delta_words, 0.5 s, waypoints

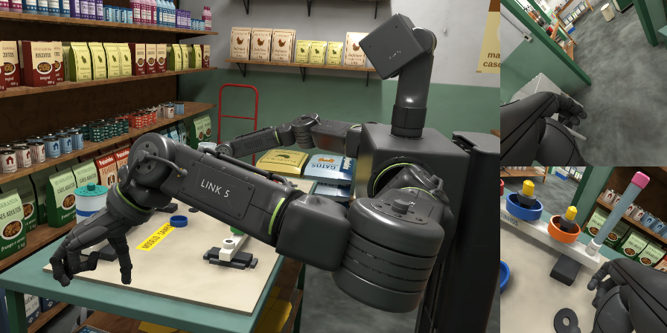R -172 536 1437, -8 98 -19, -92 0 39, 32, tips 13 9 91, 13 70 91, 5 37 62, -8 34 55, -18 33 50. L -203 333 553, 0 100 0, 100 0 5, 69, tips 13 2 105, 20 -80 105, 5 -80 105, -8 -33 55, -18 -33 50. Base. Camera 598, 1 28 96, 100 -5 0

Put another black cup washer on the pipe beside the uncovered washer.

R down 51 tipaway 0 open 1t500500500i501500500m500500500r500500500l500500500 L right 0 tipaway 0 close 1t500499500i500500500m500500500r500499499l500500500 B500500500
